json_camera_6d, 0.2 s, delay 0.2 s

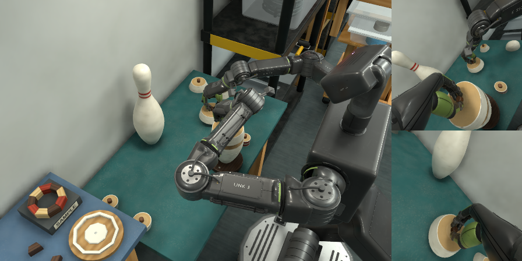R 70 -98 1529, 2 68 74, -98 -13 14, 7, tips 15 35 124, 24 57 125, 6 58 125, -10 43 56, -22 42 51. L 113 -21 1260, 1 68 74, 59 59 -55, 7, tips 15 -35 124, 24 -58 126, 6 -56 125, -10 -43 56, -22 -42 51. Base. Camera 1128, -1 -68 -74
{"right": {"position": [0.070, -0.098, 1.529], "rotation": [-0.188, 0.725, -0.663, -0.982, -0.125, 0.141], "gripper": 0.007, "thumb": [0.015, 0.035, 0.124], "index": [0.024, 0.057, 0.125], "middle": [0.006, 0.058, 0.125], "ring": [-0.010, 0.043, 0.056], "little": [-0.022, 0.042, 0.051]}, "left": {"position": [0.113, -0.021, 1.260], "rotation": [0.807, -0.441, 0.392, 0.590, 0.590, -0.551], "gripper": 0.007, "thumb": [0.015, -0.035, 0.124], "index": [0.024, -0.058, 0.126], "middle": [0.006, -0.056, 0.125], "ring": [-0.010, -0.043, 0.056], "little": [-0.022, -0.042, 0.051]}, "base": [0.000, 0.000, 0.000]}

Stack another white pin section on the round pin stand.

{"right": {"position": [0.070, -0.099, 1.528], "rotation": [-0.187, 0.725, -0.662, -0.982, -0.125, 0.140], "gripper": 0.000, "thumb": [0.016, 0.048, 0.120], "index": [0.023, 0.050, 0.124], "middle": [0.006, 0.053, 0.123], "ring": [-0.011, 0.044, 0.055], "little": [-0.022, 0.042, 0.051]}, "left": {"position": [0.114, -0.020, 1.259], "rotation": [0.807, -0.444, 0.389, 0.590, 0.607, -0.532], "gripper": 0.000, "thumb": [0.016, -0.047, 0.120], "index": [0.022, -0.052, 0.124], "middle": [0.006, -0.049, 0.122], "ring": [-0.011, -0.043, 0.056], "little": [-0.022, -0.042, 0.051]}, "base": [0.000, 0.000, 0.000]}
